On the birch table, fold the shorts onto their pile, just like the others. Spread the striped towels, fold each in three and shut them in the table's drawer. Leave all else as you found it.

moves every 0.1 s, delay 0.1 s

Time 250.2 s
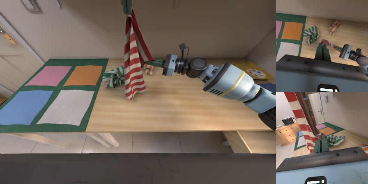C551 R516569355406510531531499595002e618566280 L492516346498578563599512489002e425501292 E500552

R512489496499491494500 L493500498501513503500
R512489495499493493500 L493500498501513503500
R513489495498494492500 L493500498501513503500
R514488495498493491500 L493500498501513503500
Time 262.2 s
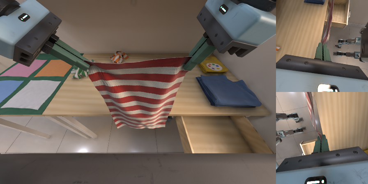C551 R534539303479597515500484599002e617504274 L468538303562578513501516401002e373532271 E500552

R501532497e505514504 L500533496497500500500
R500535497498500500500e505515504 L500535497
R500535498497499500500e504514504 L500534497498500500500
R500535498497500500500 L500534497497500500500
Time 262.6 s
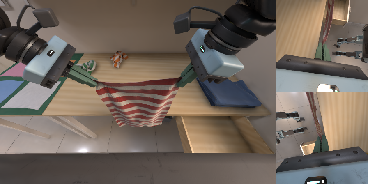C551 R534557301479597511499488599002e619512277 L469555301562578510500512401002e370541267 E500552

R500533499498500500500 L499534499497500500500
R500533500498500500500 L499534500
R500532502 L500533501
R500533505e501515505 L500533504
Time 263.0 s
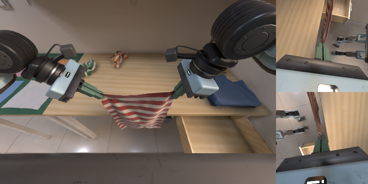C551 R534570301479597509499491600002e620517279 L468568301562578507500509400002e369545264 E500552

R500533508e500514505 L500533508e500510498
R500533511e499515506 L500533511e500509499
R500532514e497515507 L500532514
R500531516e497515507 L500531516
